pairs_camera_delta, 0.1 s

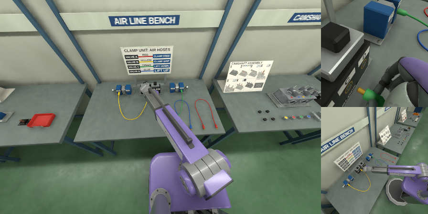R -73 -122 1070, -29 17 94, 96 5 29, 0, tips 19 36 105, 19 59 104, 7 32 70, -8 29 64, -17 31 56. Base. Camera 855, 0 -57 -82

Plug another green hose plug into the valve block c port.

position x=-2 y=-4 z=+3 rotation rx=-0.3 ry=-0.5 rz=-0.9 thumb thumb_x=+2 thumb_y=+27 thumb_z=-29 index index_x=+6 index_y=-25 index_z=-19 middle middle_x=+0 middle_y=+0 middle_z=+0 ring ring_x=+0 ring_y=+0 ring_z=-2 little little_x=+1 little_y=+0 little_z=+1 | base forward=+0 left=+0 turn_left=+0.0
